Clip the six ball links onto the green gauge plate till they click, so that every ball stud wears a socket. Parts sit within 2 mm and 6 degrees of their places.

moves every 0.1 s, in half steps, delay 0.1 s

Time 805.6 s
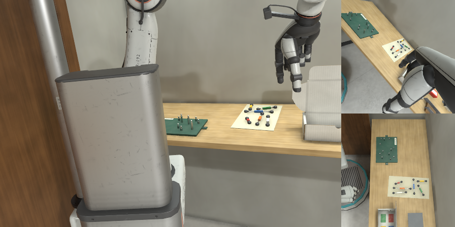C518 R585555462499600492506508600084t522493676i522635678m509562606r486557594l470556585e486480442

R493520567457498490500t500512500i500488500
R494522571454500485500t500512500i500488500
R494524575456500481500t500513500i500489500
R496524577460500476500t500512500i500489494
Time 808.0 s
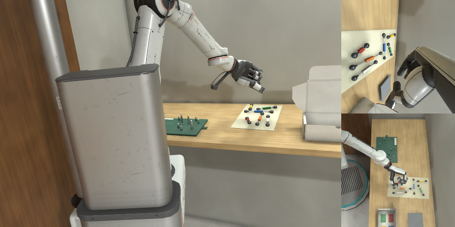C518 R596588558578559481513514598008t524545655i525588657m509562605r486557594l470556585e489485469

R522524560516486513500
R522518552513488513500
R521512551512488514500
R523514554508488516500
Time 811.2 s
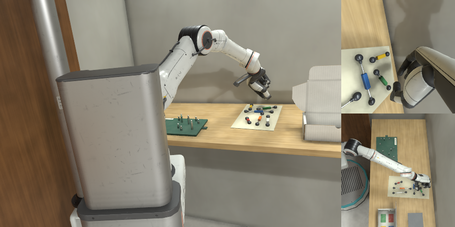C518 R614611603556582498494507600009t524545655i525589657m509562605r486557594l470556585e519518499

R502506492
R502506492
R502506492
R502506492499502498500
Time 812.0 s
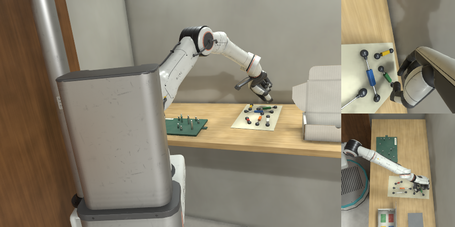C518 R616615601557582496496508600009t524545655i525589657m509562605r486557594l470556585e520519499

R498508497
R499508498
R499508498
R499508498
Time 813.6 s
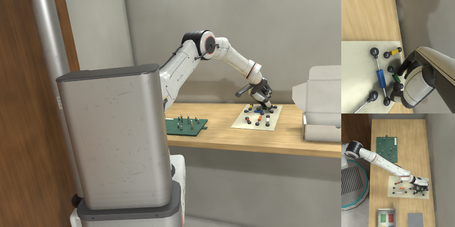C518 R616624601557582496495507600009t524545655i525588656m509562605r486557594l470556585e521522501

R498496497
hold
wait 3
R497498499t500502500i500498500
R497500499t500505500i501495500
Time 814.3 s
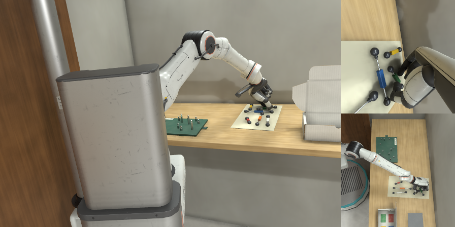C518 R616624601557582496495508600009t524545655i525588656m509562605r486557594l470556585e521522500

hold
R498498497t500504500i501495500
Ri500495500
Rt500502500i500495500
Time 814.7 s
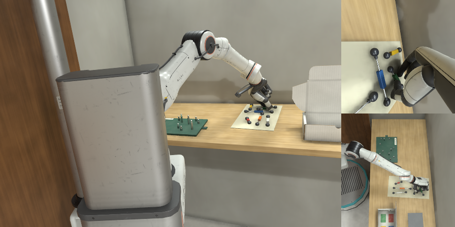C518 R616624601557582496495507600001t524550655i526584657m509562605r486557594l470556585e521523501

Rt500503500i500495500
Rt500499500i500499500
Rt501504497i501495497m500500498r500501498l500500498
R495492496t501509495i502491495m500500495r500500496l500500496
R485484495503502501500t501510495i502490494r500500496l501500496
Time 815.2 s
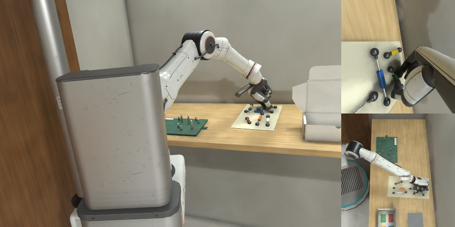C518 R616623601557582496495507600000t524550655i526581657m509561605r486557594l470556585e521522501

R461472492507504503500t501506498i501495498m500500495r500500496l501501496
R436468487509504506500t501505498m500500496r500500496l501501496
R421470485513506506500t501506497i501494497m500500496r500500496
R411476482513510506500t501507497i501493496m500500496r500501496l500501497
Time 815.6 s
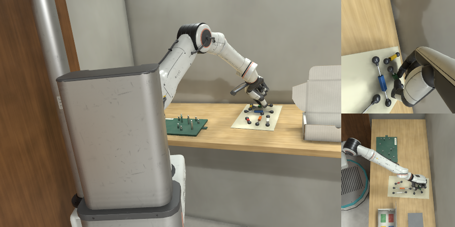C518 R608619599555584499498503600000t525552654i526580656m509562598r486557588l470557579e517514497

R403480480512512504500t501509496i501492495m500500496r499501496l500501497
R392482478510512501500t501510496i502490495m500500496r499501496l500501497
R390486474507512500500t501511494i502489494m500501496r499501496l500501497
R396490473504514499500
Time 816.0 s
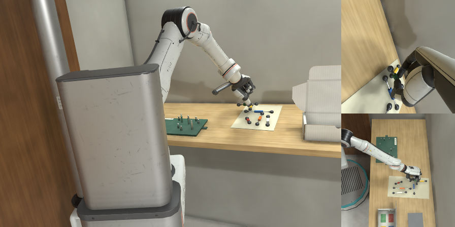C518 R587614596553585503506493600000t525552654i526580656m509562593r486558583l470558575e504501492

R403494473502514499500t501513494i502488494m500502498r500502498l500501498
R394496474499512498500
R386492476497514499500
R382492477494514499500m500500499r499502499
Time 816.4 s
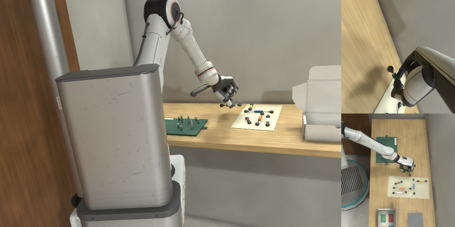C518 R564612591555584501516489598000t525552654i526580656m509564590r486559580l469559572e491492486

R381494475492514498500
R380496478490514499500
R381496480487514502500
R381500480483514504500
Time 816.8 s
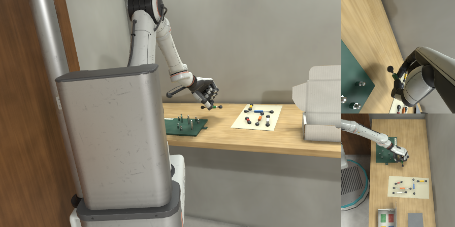C518 R539610586555583492526492596000t524552654i526580656m509564589r485561579l469559572e479488482

R385502482483512504500
R404506484484512505500
R426508489487510506500
R458508494492506505500
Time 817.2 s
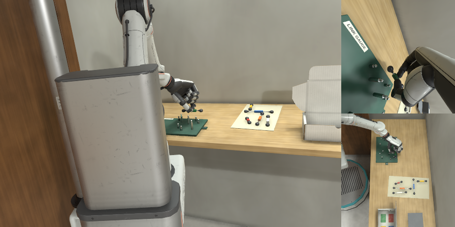C518 R515610581553582478535503594000t524552654i526580656m509564589r485561579l469559572e471488483

R483506499
hold
Rt501509496i502491495
Rt501505498i501494497r500501499
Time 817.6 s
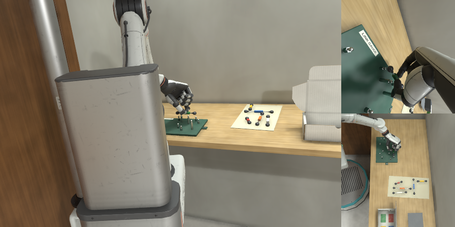C518 R509612580550582473537507592000t524552654i526580656m509564589r485561579l469559572e469488484

hold
hold
hold
R502498499
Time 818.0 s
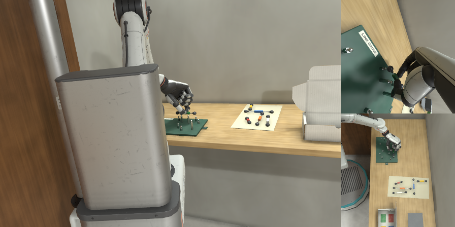C518 R509612580550582473537507592000t525552654i526580656m509564589r486561579l469559572e469488485

R503500498
hold
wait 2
R502500499
R503502501501498502500
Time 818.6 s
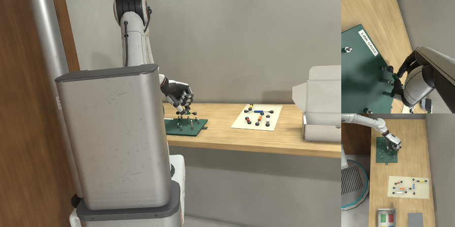C518 R509612580550582473537507592000t525552654i526580656m509564589r486561579l469559572e469488485

R504506499501496502500
R503508498
R501508497
R499508498
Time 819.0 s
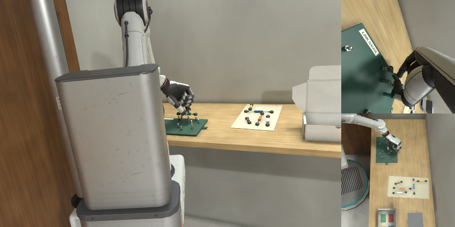C518 R510614580550583474536507593000t525552654i526580656m509564589r486561579l469559572e470489485

R499508498
R502510499
R502510499
R501508497
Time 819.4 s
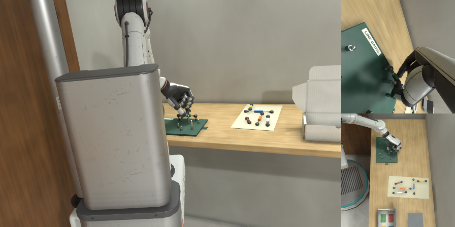C518 R510616581550583474536507593000t525552654i526580656m509564589r486561579l469559572e470489486

R499506498
hold
R501498497t501507497i501493497
Rt501508497
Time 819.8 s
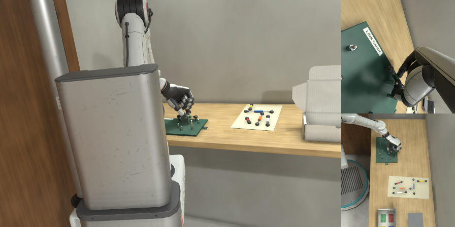C518 R510617581550583474536507593000t524552654i526580656m509564589r486561579l469559572e470490487

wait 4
Ri502492496
Rt501511495i502489494
R501502497t501512495i502488494
R499506498
R501510497t502513494i503487493
R501516497t503518491i504483490
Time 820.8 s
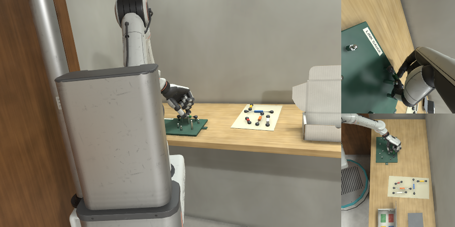C518 R510617581550583474536507593000t524552654i526580656m509564589r486561579l469559572e470490487

R501520497t504520490i504481488
R501524497t504523489i503478487
R501526497t505525487i503476485
R502528496t506527486i505475484
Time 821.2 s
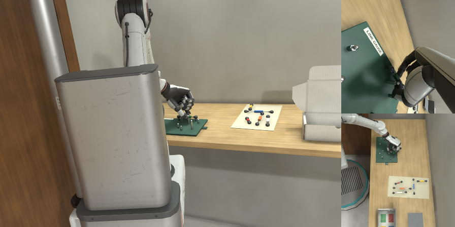C518 R510618581550583475536506593000t522552653i527580656m509564589r486561579l469559572e470490488

R501500502500500500500
R502500499498500501500
hold
hold
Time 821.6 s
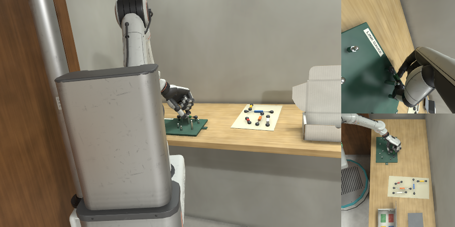C518 R509618581549583475536506593000t521552654i526579657m509564589r486561579l469559572e470490488

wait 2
R502498496497498499500
R502494496
Rt506525486i505476484
hold
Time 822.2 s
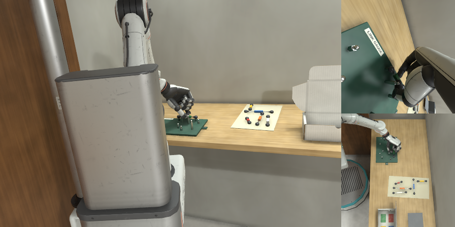C518 R509618581549583474535508593000t522552654i526580657m509564589r486561579l469559572e470490487

Rt506527485i506475483
Ri505475483
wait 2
Rt503514493i503486492
R503498498t500499500i500499500
R502496496i500501500
R502494496t499498500i499502500
R505486497500502500500t500498500i500502500
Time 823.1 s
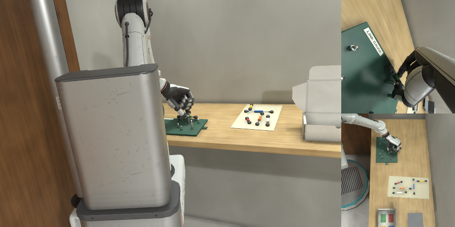C518 R510618581550583474536508593000t523551654i526581657m509564589r486561579l469559572e470490487

R509474496499504498500t500497500i500502499
R523466492501510497500t501497500i500505499m500499506r500498505l501498505
R542466487501518497500i499504499m500499508
R571470480502530496500t501499500i499502500m500501510r500497509l501497508
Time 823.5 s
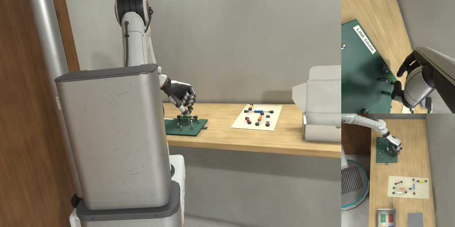C518 R513612579549582472541507591005t523548654i526585656m509563592r486560582l469558575e470489485

R597474472503542493500t501500500m500500509r500499506l500499505
R612486467503550493500m500500503r500500505l500500504
R621494466501554494500m499500503r500500503l501500502
R623502465499556496500m499500503r500500503l501500502
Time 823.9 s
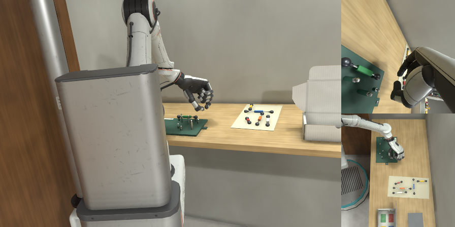C518 R531608574542582460565504576006t524547654i525587657m509563601r486558589l469556581e475490488

R623504465499556496500m500499504l501500502
R623508465499556496500r500499502l500500502
R622512463501558497500m500500502
R620516464503558501500r500499502l501499501
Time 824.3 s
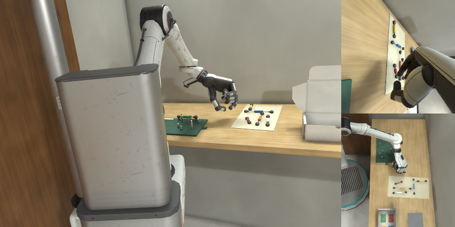C518 R560609565519581445593503536005t524547654i525587657m509562604r486558593l469556584e487499498

R620518464506556501500
R619520463507556500500
R615522463507554500500
R603524468510548501500
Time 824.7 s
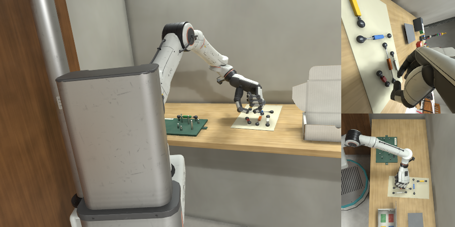C518 R582613558495584446600504498005t524547654i525587657m509562605r486557594l470555585e504514506

R585522473512540500500
R555514481508524497500
R525508491505510497500
R505502497
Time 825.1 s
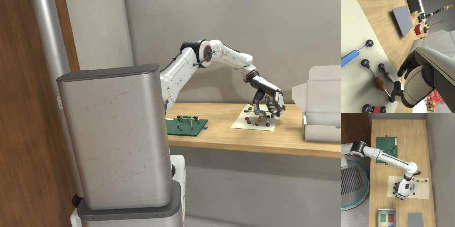C518 R600619553479587456594507468005t524547654i525587657m509562605r486557594l470555585e519530508

hold
hold
hold
hold
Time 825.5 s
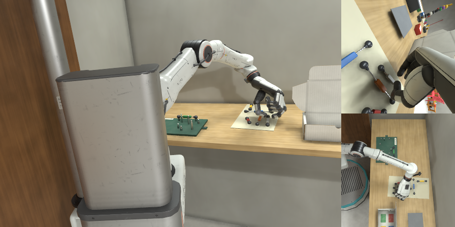C518 R601619552479588457594506468005t524547654i525587657m509562605r486557594l470555585e519531508

R497496499
R494496499
hold
hold
hold
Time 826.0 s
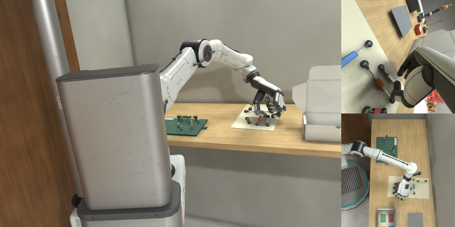C518 R600619553480588457595506468005t524547654i525587657m509562605r486557594l470555585e519530508

hold
R497500499501502502500
R496504501
R494508499
R494508499
R494506499
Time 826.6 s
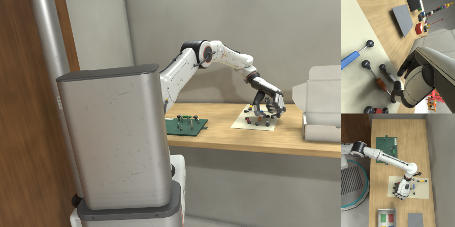C518 R600620553479588457594507467005t524547654i525587657m509562605r486557594l470555585e519531508

R497506499
R499506498
R499508498
R499508498
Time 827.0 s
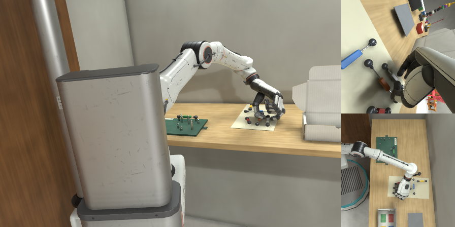C518 R599622553479588457594507467005t524547654i525587657m509562605r486557594l470555585e519532508

R499508498
R499506498
R499498498t501504500i501496500
R496496498i501495500
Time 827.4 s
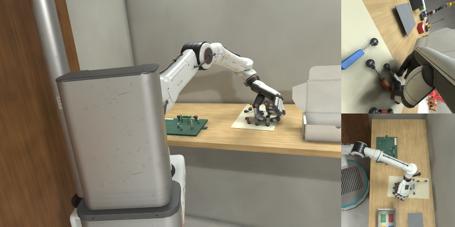C518 R600624553479588457594507467005t524547654i525586656m509562605r486557594l470555585e519533509

Rt500504500
Rt500503500i500495500
R499498498t500498500i499500500
Rt500500499i500499499m500500499r500500498l500500499
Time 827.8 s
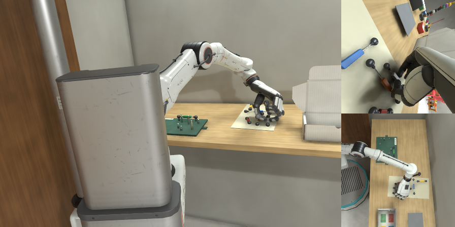C518 R599623553479588457594507467000t524552654i526582657m509562605r486557594l470555585e519532509

Rt501502499i501497498m500500496r500500496l500501497
Rt501507497i501492496m500499495r500500496l501500496
R499496498t502512495i502489494m500500495r500500496l501501496
Rt501511495m500500495r500500496l501501496
R496496498t501512495i502489495m500500496r500500496
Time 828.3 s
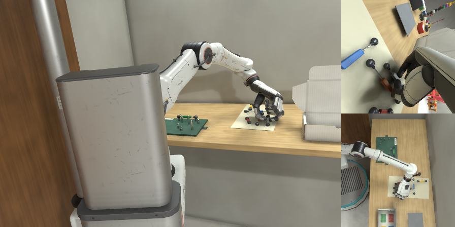C518 R600623553479588457594507467000t525552654i526580656m509561600r486557590l470556581e519532509

R496496498m500500496r500501496l501501497
Rt501513494i502488494m500500496r500501496l500501497
Rm500500496r500501496l500501497
R496490498500498500500m500500496r499501496l500501497
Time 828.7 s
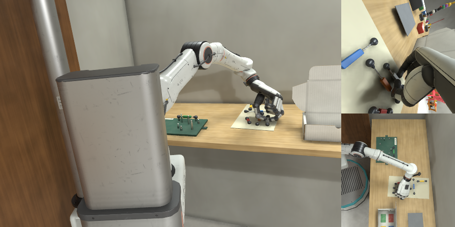C518 R599623553479588457594507467000t525552654i526580656m509562595r486558584l470557576e519532509

R490478499498492501500
R474466500494478502500m500501497r499502498l500501498
R458460501488462500500
R447462503486452500500m500502499r500502499l500501499
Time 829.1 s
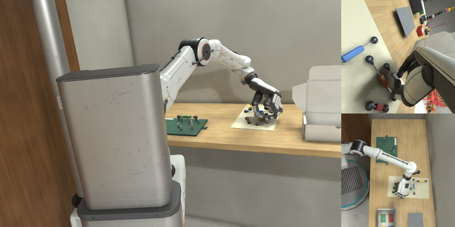C518 R597619553481587453597507475000t525552654i526580656m509562590r486559581l469559573e517527507

R440466503487444502500
R437470503490442499500
R435474502493442500500
R432478502494442502500
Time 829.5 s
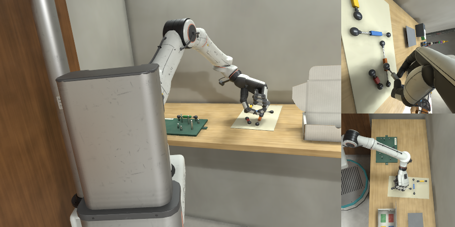C518 R588613553500582442599507510000t525552654i526580656m509564589r486560580l469560572e504509501

R432480502496442501500
R432480502497442502500
R431482500498442504500
R430484498498444504500
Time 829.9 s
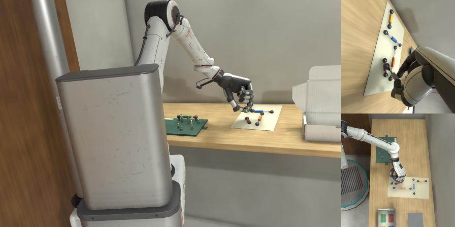C518 R573607555530578446582509557000t525552654i526580656m509564589r486560580l469560572e491494489

R428486499501442504500
R428486499502442506500
R428488499502442506500
R426490501503442505500
